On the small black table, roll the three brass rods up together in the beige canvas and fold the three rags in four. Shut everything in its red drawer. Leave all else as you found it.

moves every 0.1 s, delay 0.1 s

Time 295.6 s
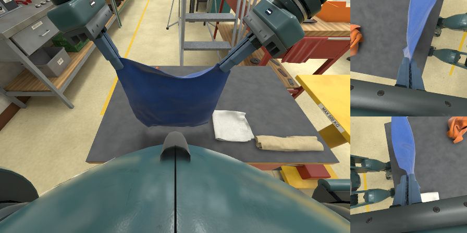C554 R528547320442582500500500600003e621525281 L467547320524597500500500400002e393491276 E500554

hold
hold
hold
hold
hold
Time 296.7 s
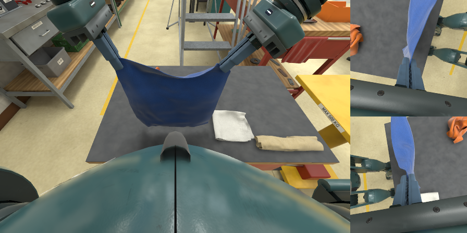C554 R528547320442582500500500600003e621525281 L467547320524597500500500400002e393491276 E500554

hold
R500501513501500499500 L499501513501500501500
R501502526502500498500 L498502526502500501500
R501503532502500497500 L498503532502500501500e512499512
R500503531502500497500 L498503531502500502500
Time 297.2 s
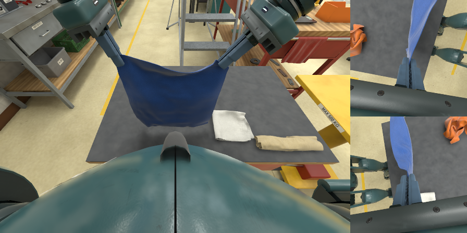C554 R529548325444583502500498600003e619525284 L467548326523597501500501400002e394492279 E500554

R500502530503500498500 L498502530503500502500
R500503530503500498500 L497503530503500502500
R500504529503500499500e489497511 L498503529503500501500
R500504526 L500504526503500500500
R500503525503500500500 L500504525503500500500
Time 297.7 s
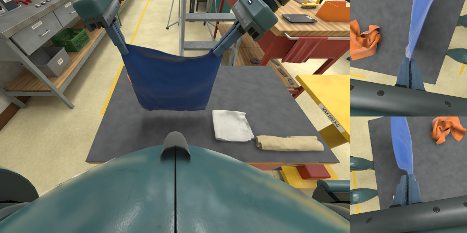C554 R529549343447585505500494600003e611524292 L466549343521598506500506400002e402493287 E500554

R500504525503500500500 L500504525503500500500
R500504525503501500500 L500504524502500500500
R501503523 L500503523502500500500e511502509
R500503518501500500500 L500503518502500500500
R500503512 L500503512
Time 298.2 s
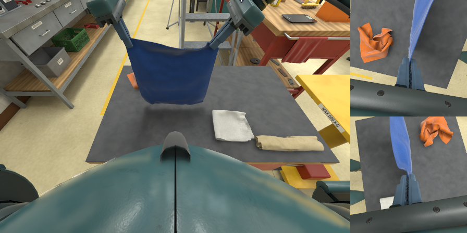C554 R529551356447584509500490600003e606525297 L466551356521597509500510400002e407495293 E500554

R500503509501500500500 L500503508
R500503506 L500503506
R500504500500500500500 L500504500
R500505492499500500500 L500505493499500500500
R500506488498500500500 L499506489498500500500
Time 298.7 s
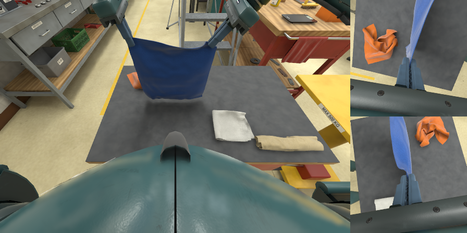C554 R529553358447584509500490599003e605526298 L466554359521597510500510401002e408496294 E500554

R500506488 L500506488498500500500
R500507489498500500500 L500506489
R500507488 L500507488498500500500
R500507485498500500500 L500507485497500500500
R500507483497500500500 L500508482497500500500
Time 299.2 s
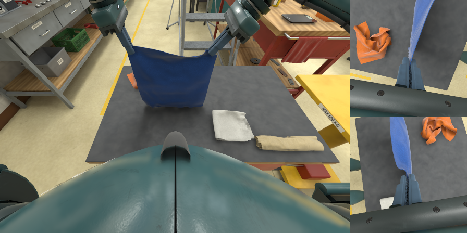C554 R529557352447585506500493600003e609528295 L466557352521598506500506400002e404496292 E500554

R500508481497500500500 L500508481497500500500
R500508481497500500500 L499508481497500500500
R500508481496500500500 L500508481497500500500e495498494
R500508481496500500500e507500492 L500509481497500500500e495498495
R500511481497500500500 L500511481497501500500e494501496
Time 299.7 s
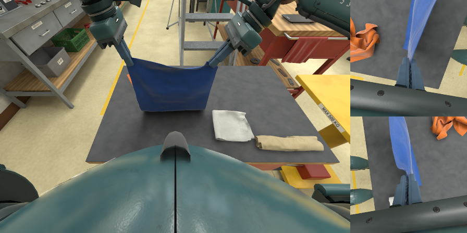C554 R529561342447585501500499600003e613529291 L466561342521598501500501400002e401496289 E500554

R500514481498500500500 L500514481497501500500
R501517481498500500500 L500516482497500500500
R501516482497500500500 L500516481
R500516481 L500516480498500500500
R500516481498499500500 L500516481497500500500
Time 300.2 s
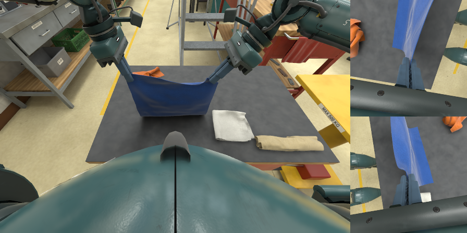C554 R529568332447585498500503600003e617532288 L466568332521598497500497400002e398498288 E500554

R500518481498500500500 L500519481e491513501
R500521481498500500500 L500521481498500500500
R499521481498500500500 L500521481498500500500
R500521481498500500500 L500521481
R501521481498500500500 L500521481498500500500e493512501
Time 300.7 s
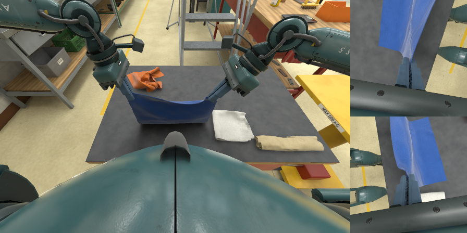C554 R529580321447584494500507600003e621536282 L466580321521598493500493400002e393503287 E500554

R500521482 L500520481e492515501
R500519484 L500519484e494513501
R500517485 L500517486
R500516487 L500516486e497512502
R500517487 L500517486e495515502
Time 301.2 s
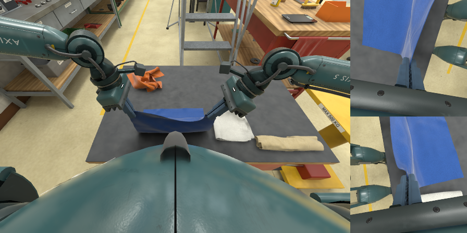C554 R529589313447584493500508600003e623539279 L466589313521597492500492400002e391508288 E500554

R500517487499500499500 L500517487e496513502
R500515488 L500515488
R500509492 L500509492
hold
hold
